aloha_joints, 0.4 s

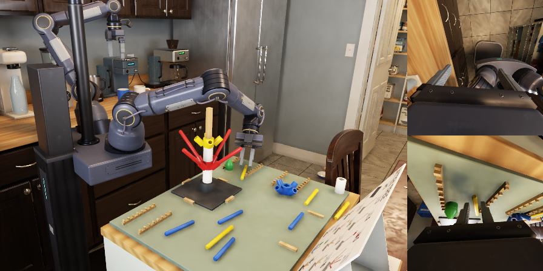R joints 47 55 39 78 -73 94 160, 411 -484 38, -48 -31 -82, 54 -84 0, 26. L joints -33 -18 -7 99 -21 107 23, 251 250 407, 0 0 -100, 0 -100 0, 110. Torso joints 586. Base. Camera -527 -1265 580, 63 70 -33, 75 -66 2
[-0.579, -0.311, -0.114, 1.731, -0.362, 1.868, 0.393, 1.00, 0.826, 0.957, 0.684, 1.361, -1.272, 1.644, 2.785, 0.23, 0.586, 0.000, 0.000, 0.000]

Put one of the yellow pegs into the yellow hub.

[-0.579, -0.312, -0.114, 1.735, -0.362, 1.865, 0.393, 1.00, 0.837, 0.982, 0.698, 1.357, -1.297, 1.642, 2.795, 0.23, 0.587, 0.000, 0.000, 0.000]
